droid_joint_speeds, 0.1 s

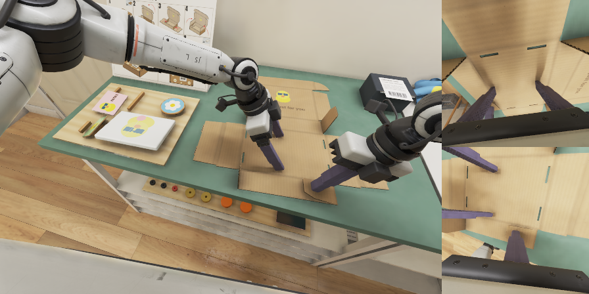R joints 83 63 -92 119 -87 71 -124, 387 -192 803, 1 29 -96, -2 -96 -29, 0. L joints 101 7 -122 77 -47 39 -45, 492 -101 799, -2 -51 -86, 100 -3 0, 110. Torso joints 273. Base. Head 9 53. Camera 141 13 1234, 60 10 -79, 16 -99 0

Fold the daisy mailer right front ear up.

[0.00, 0.00, 0.00, 0.00, 0.00, 0.00, 0.00, 1.00, 0.00, 0.00, 0.00, 0.00, 0.00, 0.00, 0.00, 0.14, 0.000, 0.000, 0.000, 0.00, 0.00, 0.00]
